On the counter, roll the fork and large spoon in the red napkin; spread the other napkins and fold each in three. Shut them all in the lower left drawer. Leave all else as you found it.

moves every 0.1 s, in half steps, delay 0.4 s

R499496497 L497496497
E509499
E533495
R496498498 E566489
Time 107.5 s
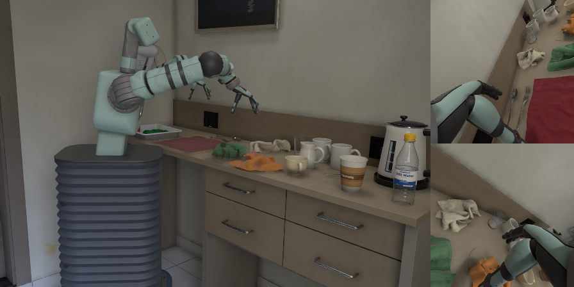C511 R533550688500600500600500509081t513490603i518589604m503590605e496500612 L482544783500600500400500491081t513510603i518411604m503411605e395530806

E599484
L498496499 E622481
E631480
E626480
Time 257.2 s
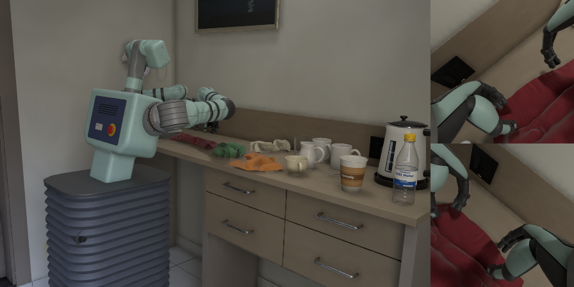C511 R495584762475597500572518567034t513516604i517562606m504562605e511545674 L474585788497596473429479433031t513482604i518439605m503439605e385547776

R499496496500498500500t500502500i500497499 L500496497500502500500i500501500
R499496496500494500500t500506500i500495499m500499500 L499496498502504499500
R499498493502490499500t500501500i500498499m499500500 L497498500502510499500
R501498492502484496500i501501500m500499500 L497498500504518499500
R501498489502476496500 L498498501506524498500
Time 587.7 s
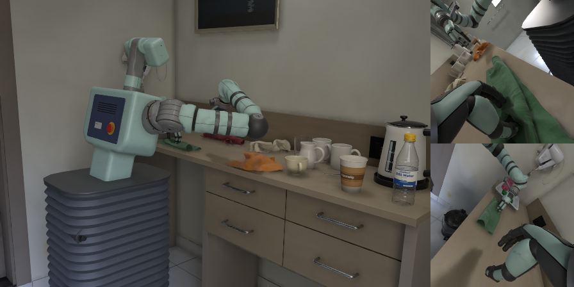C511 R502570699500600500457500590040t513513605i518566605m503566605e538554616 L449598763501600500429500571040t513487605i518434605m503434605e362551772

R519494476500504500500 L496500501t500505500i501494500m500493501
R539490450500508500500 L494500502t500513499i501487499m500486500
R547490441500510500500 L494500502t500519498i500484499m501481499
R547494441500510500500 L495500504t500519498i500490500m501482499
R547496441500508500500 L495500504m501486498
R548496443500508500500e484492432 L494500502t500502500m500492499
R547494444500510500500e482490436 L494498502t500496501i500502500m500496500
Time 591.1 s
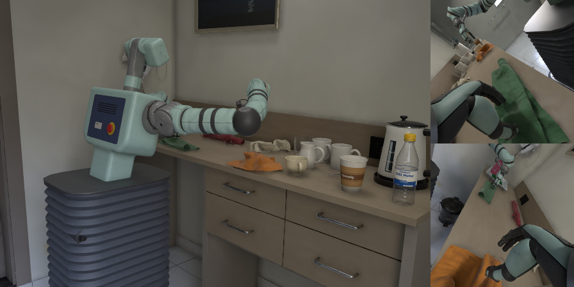C511 R533568662500600500477500597040t513513605i518566605m503566605e525544572 L448589764500600501427500568046t513489604i517432605m503429605e361546772

L509478487499494498500
hold
hold
hold
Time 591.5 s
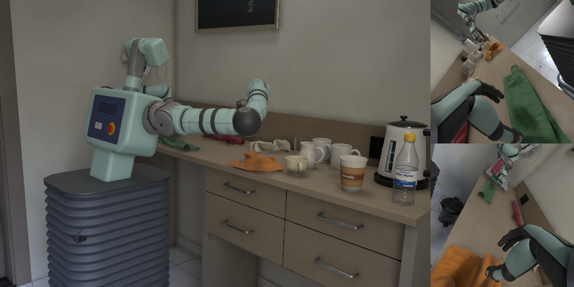C511 R533568662500600500477500597040t513513605i518566605m503566605e525544572 L453580759500600501421499561067t513500604i517421606m503420605e363542773

hold
hold
L497498500
hold
L497498500
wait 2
B500499500
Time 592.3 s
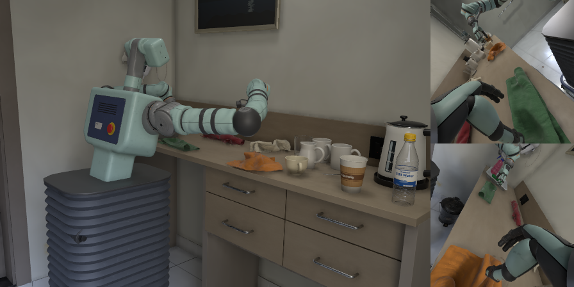C511 R533568662500600500477500597040t513513605i518566605m503566605e525544572 L453579758500600500420500560069t513501604i518420606m503420605e364541773

B500490499
B500475498
B500461498
B500454497
B499454497
B499463498
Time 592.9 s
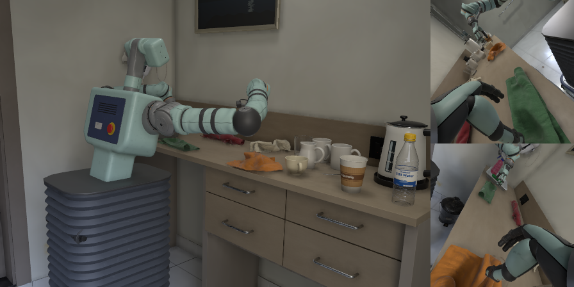C511 R534567661500600500478500597040t513513605i518566605m503566605e529544567 L455579757501600500420501560069t513501604i518420606m503420605e367541769

B500478499
hold
hold
hold
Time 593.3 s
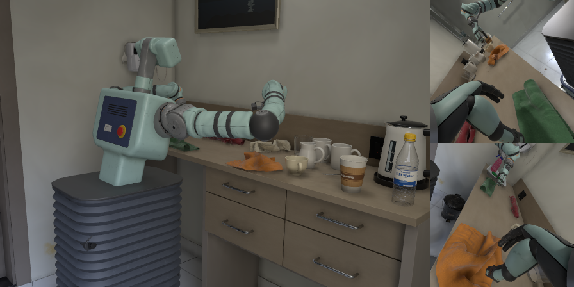C511 R548568645499600501478499598040t513513605i518566605m503566605e539544555 L469579742500600501421499561069t513501604i518420606m503420605e379541758

L502496496
hold
hold
hold
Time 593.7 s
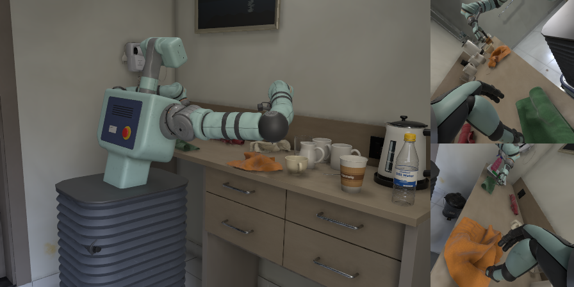C511 R551568642500600500479500598040t513513605i518566605m503566605e543544552 L472579739500600500421500561069t513501604i518420606m503420605e382541754

hold
L506496500501500499500t500497500i500501500m500502500
L520494501503500497500t500491500i500507500m500508500
L540494502506502495500t500487500i500511500m500512500
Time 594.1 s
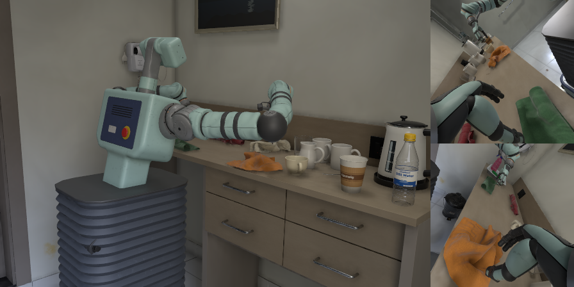C511 R551568642500600501479499598040t513513605i518566605m503566605e542544551 L473579738500600500421500561069t513501604i518420606m503420605e383541754

L555492505510504491500t500488500i500511500m500512500
L569490506512502489500t500488500i500510500m500512500
L576490507513502488500t500489500i500511500m500512500
L579488508515504487500t500490500i500512500m500511500
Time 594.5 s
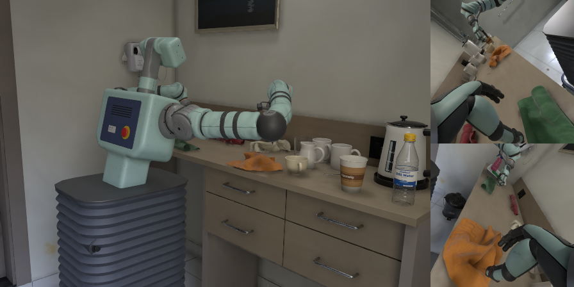C511 R551568642500600500479500598040t513513605i518566605m503566605e542544551 L475579739501600501421500561064t513499604i518422606m503422605e385542755

L580488506515504487500t500496500i500506500m500505500
L580490506515502487500t500497500i500505500m500503500
L579490508515502487500t500501500
L579488508515504487500t500495499i500506499m500503500
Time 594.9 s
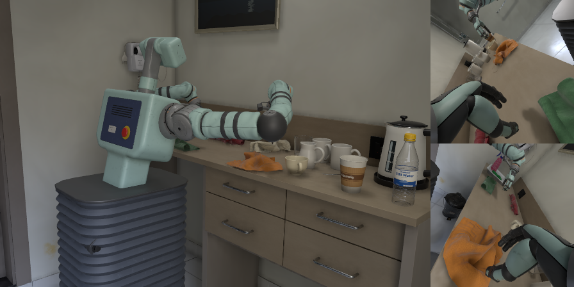C511 R551568642500600500479500598040t513513605i518566605m503566605e542544551 L490577741508599509422500563036t513484604i518435606m503437605e398545757

L580490509515504487500t500499500i500502500m500501500
L579498508515502487500t500494499i500504499m500502499
L576508507515502487500t500500501i500498500m500499500
L576516507516502485500
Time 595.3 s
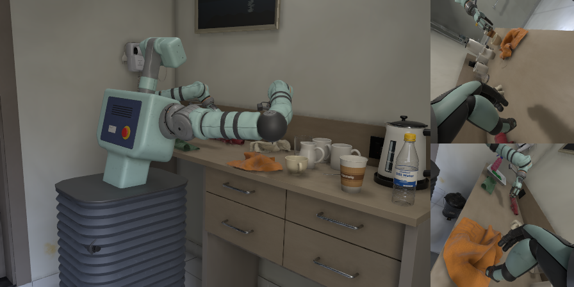C511 R551568642500600500479500598040t513513605i518566605m503566605e542544551 L511575743518596521424500565023t513480605i518444606m503443605e417548755

L575524509515502484500t500502500
L573528507515502484500
L572530509515502487500
L572530509515502487500
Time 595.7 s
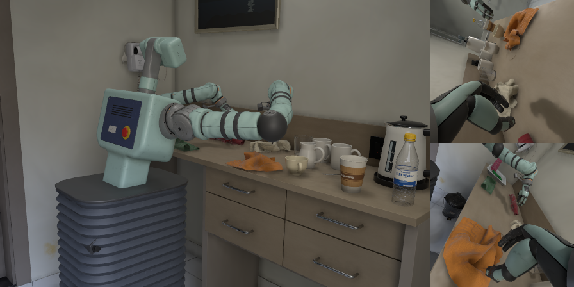C511 R551568642500600500479500598040t513513605i518566605m503566605e542544551 L527576745526592529426500567017t513476604i518447605m503445605e429550751

L570530507514502485500
L559532509511502488500
L545532511509500492500
L526528509
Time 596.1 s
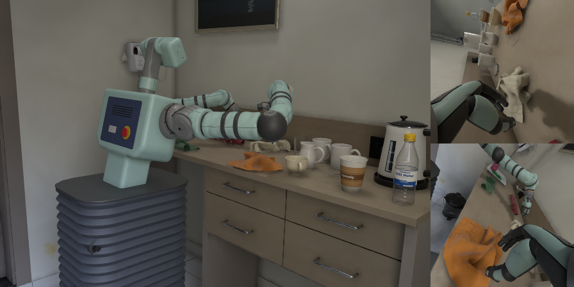C511 R551568642500600500479500598040t513513605i518566605m503566605e542544551 L544582747535586538427500568021t513477604i518444605m503444605e442554744

L511520506
L501508504
hold
hold
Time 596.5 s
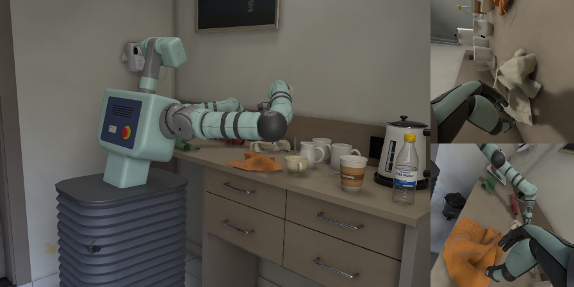C511 R551568642500600500479500598040t513513605i518566605m503566605e542544551 L559590750542579544428500569021t513478604i518444605m503444605e455558732

hold
hold
L493496498
L492494497
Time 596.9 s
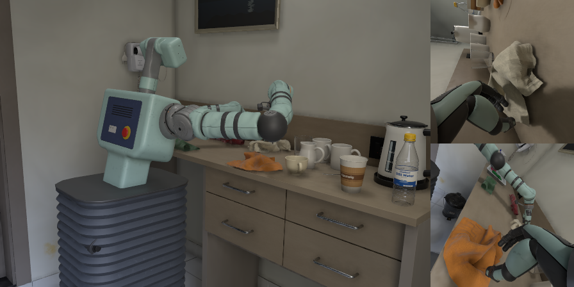C511 R551568642500600500479500598040t513513605i518566605m503566605e542544551 L561593751542579544428500569021t513478604i518444605m503444605e456558730

hold
L494496500
hold
hold
L496500498497500497500
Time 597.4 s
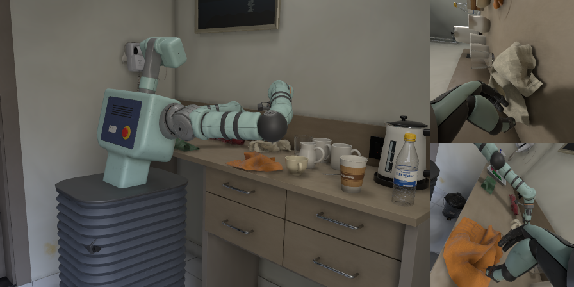C511 R551568642500600500479500598040t513513605i518566605m503566605e542544551 L560592750542579545428500569021t513478604i518444605m503444605e455558731

L497504497496500496500
L500508497495500494500
L500512497493500493500
L500512497492500491500
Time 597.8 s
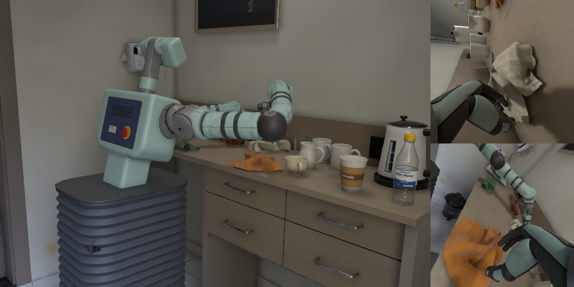C511 R551568642500600500479500598040t513513605i518566605m503566605e542544551 L560593751542579544428500569021t513478604i518444605m503444605e455558731

L499512499493500493500
L496512498
L496510498500500497500
L497510497
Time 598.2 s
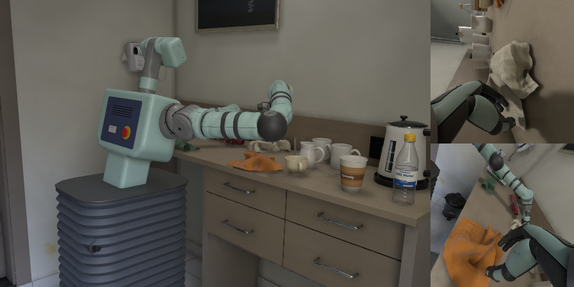C511 R551568642500600500479500598040t513513605i518566605m503566605e542544551 L562596750547579540428508569021t513478604i518444605m503444605e455561730

L496508498
hold
hold
Lt502498501i501502500m500503500
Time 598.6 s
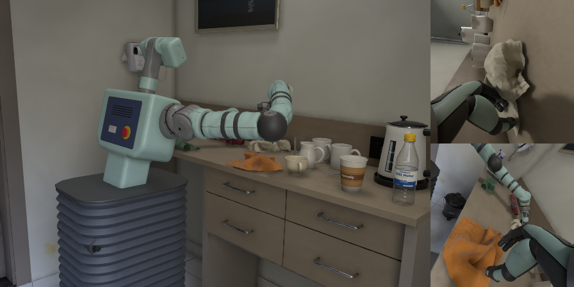C511 R551568642500600500479500598040t513513605i518566605m503566605e542544551 L562599750549578539428510569021t512478604i518444605m503444605e455563730

Lt502496500i501504500m500505500
hold
Lt502495500i500505500m500505500
Lt501496500i501505500m500505500
Li501505500m500505500
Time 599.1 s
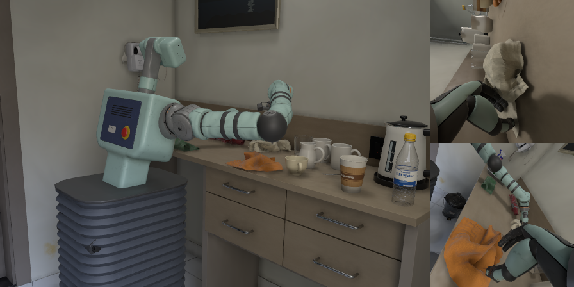C511 R551568642500600500479500598040t513513605i518566605m503566605e542544551 L562599750549578539428511569020t511477604i517445605m503445605e455564729

Lt501496500i501506500m500505500
Lt500496500i501507499m500505500
Lt500496500i500509499m500505500
Lt500496500i500510499m500506500
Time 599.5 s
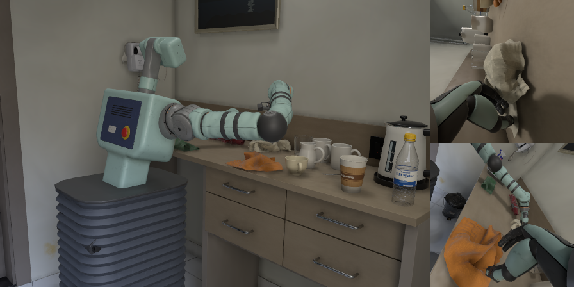C511 R551568642500600500479499598040t513513605i518566605m503566605e542544551 L562599749549578539428511569011t512473604i517447606m503451605e455564729

Lt500496500m500506500
L493508504t500496500i501511497
Lt500496500i501512496
Lt500495500i501511497
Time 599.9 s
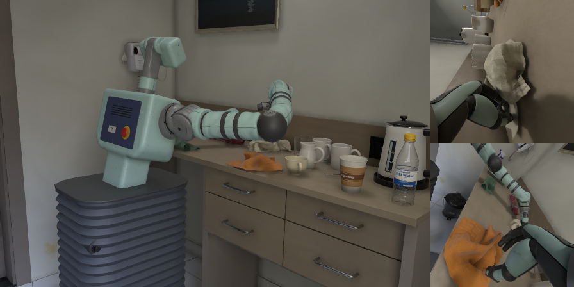C511 R551568642500600500479499598040t513513605i518566605m503566605e542544551 L562598749550578539428511569004t513469604i517448607m503456606e455564729

Lt500495500
L493510504500500503500t500494499
Lt500494497i499505498m501503498
Lt501489496i498507497m501504497
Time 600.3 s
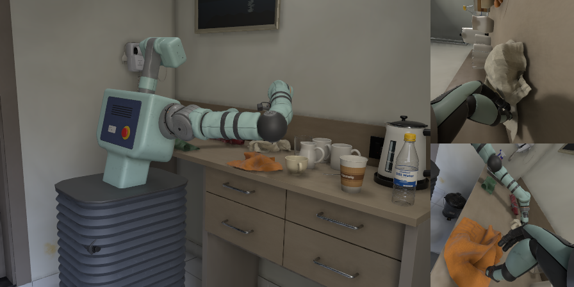C511 R551568642500600501479499598040t513513605i518566605m503566605e542544551 L562598749550578539428511569000t513466605i518456606m503461606e455564729

Lt501488496i498508497m501505498
Lt501488496i499508497m500504498
hold
hold
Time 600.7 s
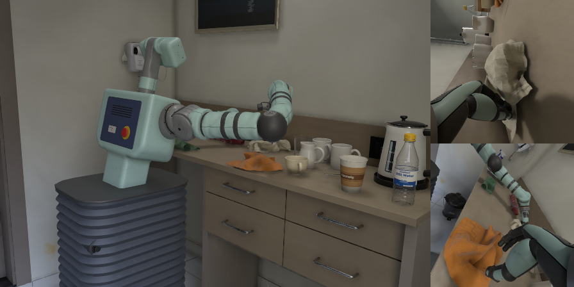C511 R551568642500600500479499598040t513513605i518566605m503566605e542544552 L562598749549578538428511569000t513464605i518457606m503461606e455564729

hold
Lm501503498
hold
hold
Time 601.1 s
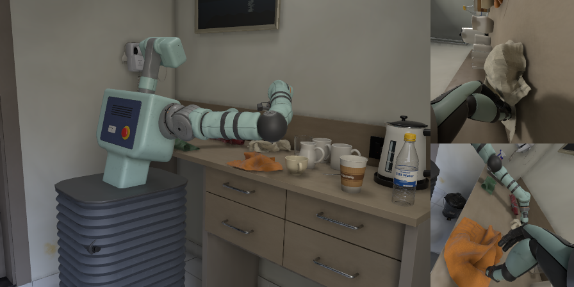C511 R551568642500600500479499598040t513513605i518566605m503566605e542544551 L562599749549578538428511569000t512464605i517458605m503462605e455564729

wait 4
L491500502t502487495i500509497m501504498
R497496503 L490492501t502484494i499511496m501505497
R495494507503500500500 L487476498t502483493
R494494508 L483458493e485482522
R492494509503498500500 L475448490499500501500
R492494509504498502500 L465446488496500504500
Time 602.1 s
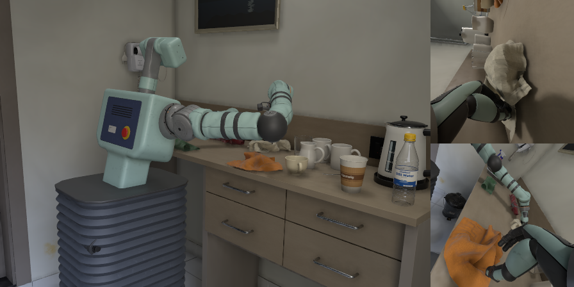C511 R551568642500600500479500598040t513513605i518566605m503566605e542544552 L561598750549578539428511569000t512463605i518459605m503462605e455564730

R494494511504498502500 L460450485491500508500
R493494514504498499500 L454454482490500509500t502500500i502500500m501496500
R493494514504500499500 L452456481490500509500t501501499i502499500m500496500
R495494512504500502500 L453456483488500511500t501501499
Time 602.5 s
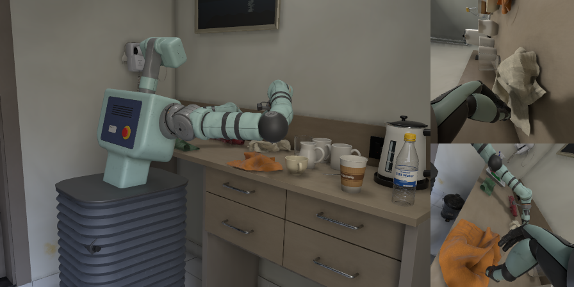C511 R550567644499600503478497597040t513513605i518566605m503566605e543544553 L558590748548579538428510569000t511463605i516458605m503462605e451561735

R494494511504498502500 L453454483488500511500
R494494511 L452456481490500509500t501496499i500501500m500501500
R495494512503500500500 L450460483490498509500t501494498
R493494514506500500500 L449464484487498509500
